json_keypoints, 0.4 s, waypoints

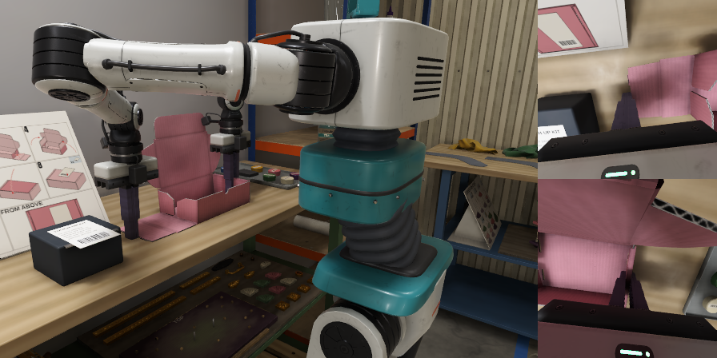R 478 -89 31, 0 0 -100, 4 -100 0, 9. L 462 264 12, 0 2 -100, 5 -100 -2, 0. Base. Camera -266 742 361, 57 -78 -26, -80 -59 1
{"right": {"points": [477.7, -89.1, 151.2, 477.7, -75.0, 31.2, 478.9, -103.8, 31.3]}, "left": {"points": [461.6, 262.0, 132.2, 462.3, 254.0, 12.0, 461.3, 274.0, 12.3]}, "base": [0.0, 0.0, 0.000]}

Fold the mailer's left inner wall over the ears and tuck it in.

{"right": {"points": [482.7, -91.9, 133.2, 481.6, -81.7, 13.3, 482.4, -101.7, 13.2]}, "left": {"points": [464.8, 253.0, 153.0, 465.0, 243.8, 32.9, 464.2, 263.8, 33.0]}, "base": [0.1, -0.1, 0.000]}
